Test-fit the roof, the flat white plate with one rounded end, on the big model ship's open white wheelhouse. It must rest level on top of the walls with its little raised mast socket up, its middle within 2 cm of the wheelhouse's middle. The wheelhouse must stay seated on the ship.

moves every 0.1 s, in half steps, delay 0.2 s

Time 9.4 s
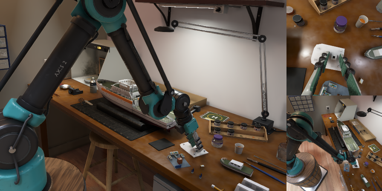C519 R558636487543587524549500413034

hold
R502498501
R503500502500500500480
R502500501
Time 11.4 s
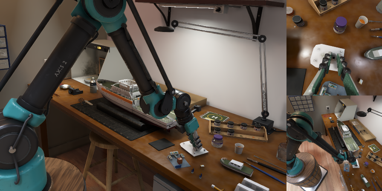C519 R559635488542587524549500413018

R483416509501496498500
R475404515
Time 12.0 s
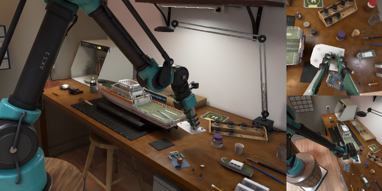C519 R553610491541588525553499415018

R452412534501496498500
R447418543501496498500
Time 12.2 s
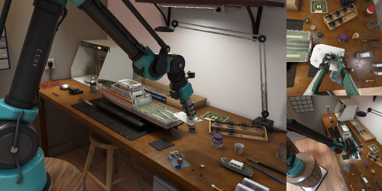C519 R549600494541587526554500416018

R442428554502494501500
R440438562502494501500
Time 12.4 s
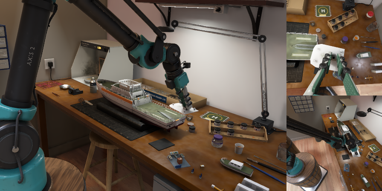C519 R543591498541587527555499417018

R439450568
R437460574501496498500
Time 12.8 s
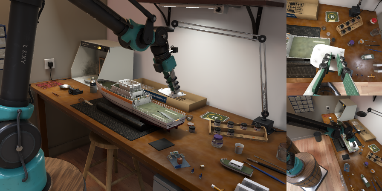C519 R531579512540587528558500418018

R436490585502496501500
R438492584502496501500
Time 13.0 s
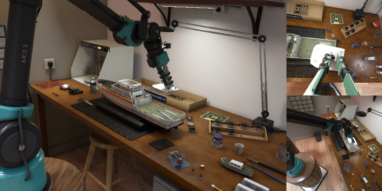C519 R524577520540587529560499420018

R438494584502494501500
R438496584502494501500
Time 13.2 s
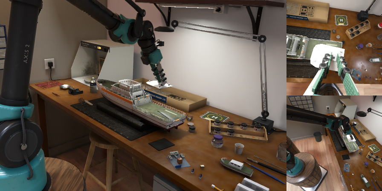C519 R517576530539587529560499420018

R438496584500494500500
R440496585
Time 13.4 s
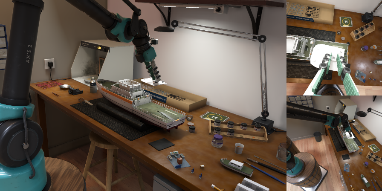C519 R511576539538587530562500422018

R442498586502496501500
R442500586502494501500
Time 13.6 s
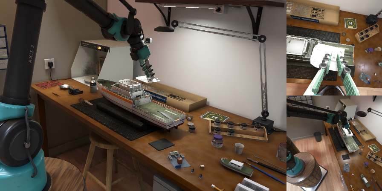C519 R505576548538587530564499423018

R445502586
R447504585502496501500
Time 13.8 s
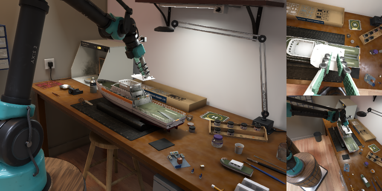C519 R499576558537587531564500423018

R453508579502494501500
R461510570
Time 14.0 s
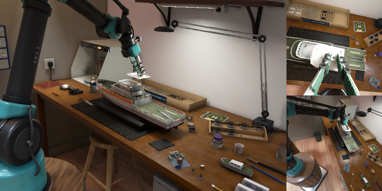C519 R493577567537587531565499424018

R468510558
R474508547501498498500
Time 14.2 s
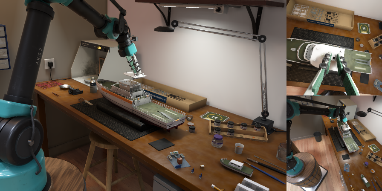C519 R488578575536587532567500426018

R481506535501496498500
R488504523
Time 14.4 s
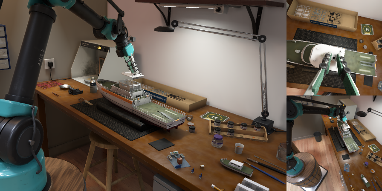C519 R485579581536587533567500426018

R493500512
R496498502
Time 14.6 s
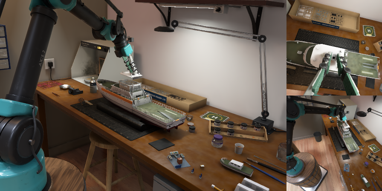C519 R484580585536587533568499427018

hold
hold
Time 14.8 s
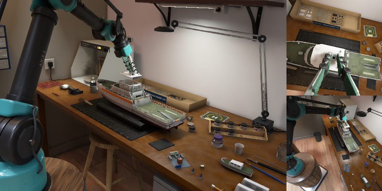C519 R483581586536587533568500427018

hold
hold
hold
R499496497
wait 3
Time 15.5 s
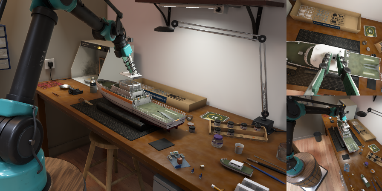C519 R483581586536587533568500427018

R499502497
R499510497
R498520496
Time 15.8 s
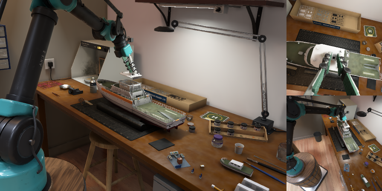C519 R483581586536587533568500427018

R498526496
R498528496
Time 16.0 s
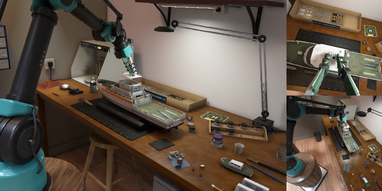C519 R483583586536587533568500427018

R499526497499498502500
R499520497
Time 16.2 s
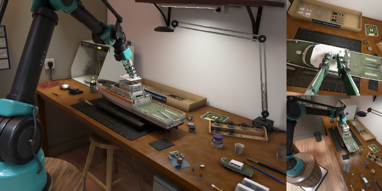C519 R483586586536587534568500427018

R499514497
R499508497
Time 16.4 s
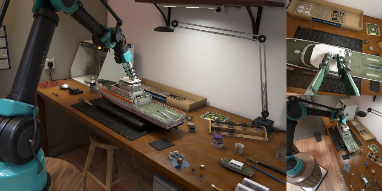C519 R483589586535587534569500428018

R499504497500500500512
hold
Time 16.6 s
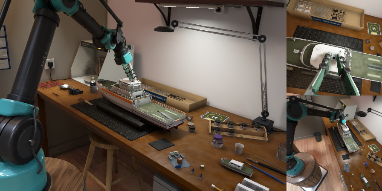C519 R483591585535587533569500428018

R498498499
hold
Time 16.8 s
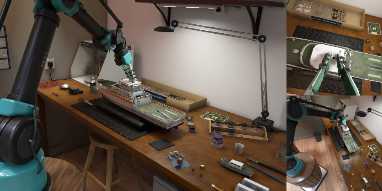C519 R483591585535587533569500428018

hold
hold
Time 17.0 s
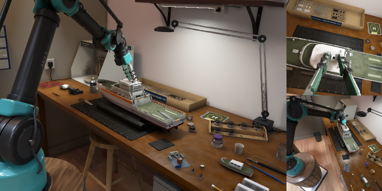C519 R483591585535587533569500428030

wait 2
R498482496
R494464494501500498540
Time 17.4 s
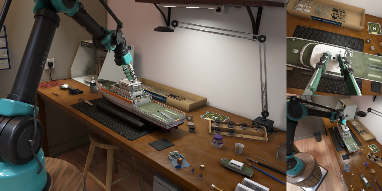C519 R483591585535587533569500428030

R488446488501500498540
R482434483500500500540
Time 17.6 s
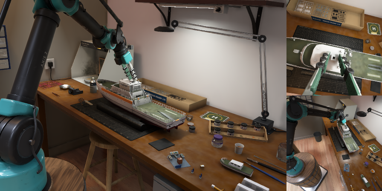C519 R483589585535587533569500428030

R475432476500500500540
R472436472500500500540
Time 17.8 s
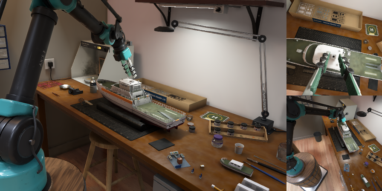C519 R482583584536587534569500428033

R474444473500500500540
R478454478502500501540
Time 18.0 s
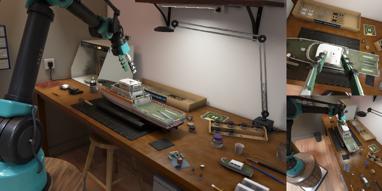C519 R479576581535587533569500428056

R481466484502500501540
R487474487500500500540
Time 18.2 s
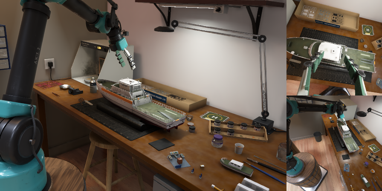C519 R476571579535587533569500428072

R492484493
hold
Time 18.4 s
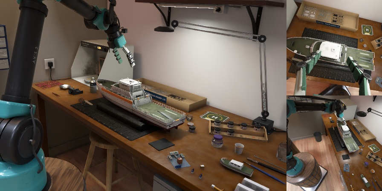C519 R475568577535587534569500428094

hold
hold
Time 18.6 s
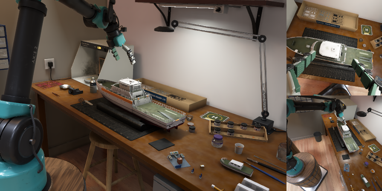C519 R474567577535588533569500428116

hold
hold
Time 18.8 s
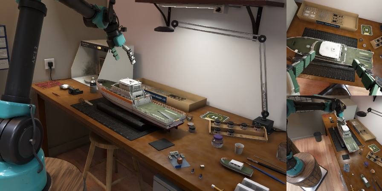C519 R474567577535588533569500428116

hold
hold
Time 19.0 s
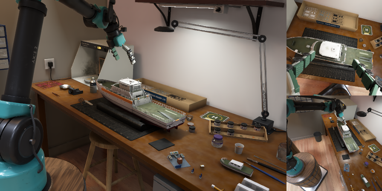C519 R474567577535588533569500428116

hold
hold
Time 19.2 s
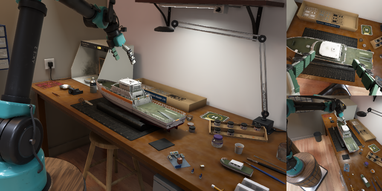C519 R474567577535588533569500428116

hold
hold
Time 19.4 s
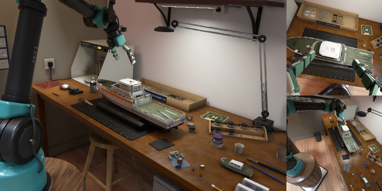C519 R474567577535588533569500428116

done
